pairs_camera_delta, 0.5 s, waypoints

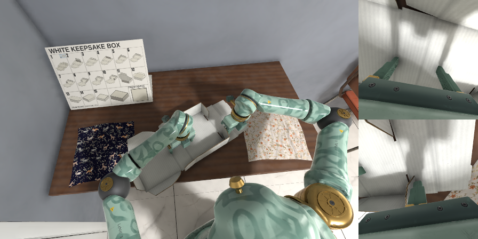R 219 56 815, -15 58 80, 84 -35 41, 0. L 8 113 799, 1 48 87, 85 -47 25, 96. Base. Camera 764, -2 -50 -87

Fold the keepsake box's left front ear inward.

R: position x=-30 y=+8 z=-2 rotation rx=+0.1 ry=+0.0 rz=+0.1 | L: position x=+0 y=+7 z=+12 rotation rx=-0.4 ry=-0.3 rz=+0.3 grip=+1 | base forward=+0 left=+0 turn_left=+0.0
